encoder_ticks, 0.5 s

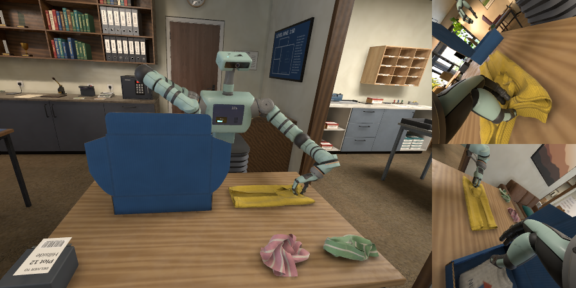R joints 133 80 -127 140 -126 39 -126, 403 -155 202, 0 1 -100, 82 58 0, 32, tips 13 17 104, 18 62 105, 4 62 105. L joints 41 47 -20 70 125 -104 -47, 517 291 16, 0 -7 -100, 0 100 -7, 18, tips 13 -22 104, 18 -52 105, 4 -53 105. Torso joints 228. Base. Camera 1315 -241 566, -93 14 -35, 13 99 5
3567,2963,604,3637,609,2495,609,32,13,17,104,18,62,105,4,62,105,2518,2583,1825,2846,3475,864,1510,18,13,-22,104,18,-52,105,4,-53,105,228,0,0,2048

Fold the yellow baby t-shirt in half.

3567,2962,604,3637,610,2494,609,32,13,17,105,18,62,105,4,62,105,2519,2576,1820,2851,3465,871,1514,3,13,-30,105,18,-43,105,4,-45,105,228,0,0,2048
